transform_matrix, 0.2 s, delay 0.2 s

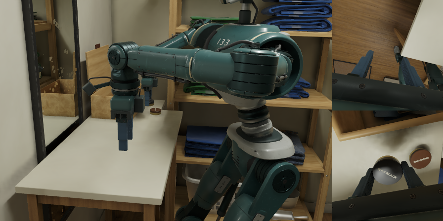R 246 -517 87, -1 0 -100, -33 -94 0, 57. L 441 258 217, 0 -1 -100, -30 -95 1, 60. Base. Camera 527 1045 542, -22 -93 -30, -97 22 2
right matrix: 0.945 -0.327 -0.009 0.246 -0.327 -0.945 -0.001 -0.517 -0.008 0.004 -1.000 0.087; gripper: 0.057
left matrix: 0.954 -0.300 -0.002 0.441 -0.300 -0.954 -0.009 0.258 0.000 0.009 -1.000 0.217; gripper: 0.060
base: 0.000 0.000 0.000

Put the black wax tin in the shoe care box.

right matrix: 0.945 -0.327 -0.012 0.250 -0.327 -0.945 0.000 -0.549 -0.011 0.004 -1.000 0.152; gripper: 0.052
left matrix: 0.954 -0.300 -0.002 0.441 -0.300 -0.954 -0.009 0.258 0.001 0.009 -1.000 0.217
